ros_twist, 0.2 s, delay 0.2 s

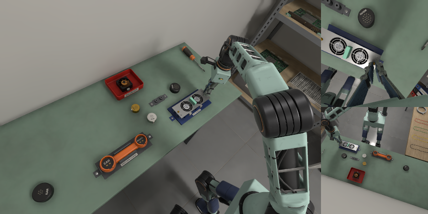R 486 -275 56, 0 0 -100, 57 -82 0, 9. Base. Camera 366 335 722, 27 -47 -84, -71 -68 15

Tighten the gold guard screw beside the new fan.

twist: {linear: {x: 0.001, y: 0.006, z: -0.001}, angular: {x: 0.00, y: 0.00, z: -2.22}}
gripper: {position: 0.000}
cmd_vel: {linear: {x: 0.000, y: 0.000}, angular: {z: 0.00}}
